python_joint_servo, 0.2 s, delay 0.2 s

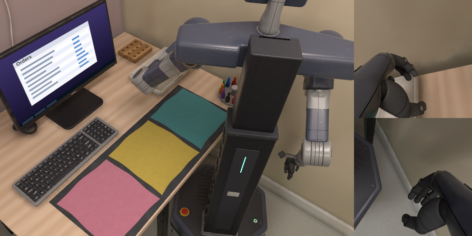R joints -5 -49 19 81 52 -21 -53, 62 -290 504, -30 0 -95, 95 0 -30, 30, tips 15 24 125, 21 69 125, 4 69 125, -12 70 122, -28 72 109. L joints 67 43 -80 132 32 -95 34, 397 181 901, 0 0 -100, -99 14 0, 50, tips 15 -14 124, 24 -79 125, 6 -79 125, -10 -40 66, -21 -39 60. Torso joints 530. Base. Camera -857 196 1843, 67 5 -74, 12 -99 4
right.servo_j([-0.088, -0.855, 0.329, 1.410, 0.913, -0.360, -0.919])
right.gripper.move(0.030)
right.move_thumb(0.015, 0.024, 0.125)
right.move_index(0.021, 0.069, 0.125)
right.move_middle(0.004, 0.069, 0.125)
right.move_ring(-0.012, 0.070, 0.122)
right.move_little(-0.028, 0.072, 0.109)
left.servo_j([1.166, 0.759, -1.405, 2.299, 0.555, -1.656, 0.586])
left.gripper.move(0.050)
left.move_thumb(0.015, -0.014, 0.124)
left.move_index(0.024, -0.079, 0.125)
left.move_middle(0.006, -0.079, 0.125)
left.move_ring(-0.010, -0.040, 0.066)
left.move_little(-0.021, -0.039, 0.060)
torso.move(0.530)
base.move(0.000, 0.000, 0.000)

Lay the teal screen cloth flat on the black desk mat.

right.servo_j([-0.089, -0.855, 0.329, 1.409, 0.914, -0.359, -0.920])
right.move_middle(0.004, 0.069, 0.126)
right.move_ring(-0.012, 0.071, 0.122)
right.move_little(-0.027, 0.073, 0.109)
left.servo_j([1.167, 0.759, -1.406, 2.300, 0.555, -1.655, 0.586])
left.move_thumb(0.015, -0.015, 0.124)
base.move(-0.021, -0.008, 0.114)
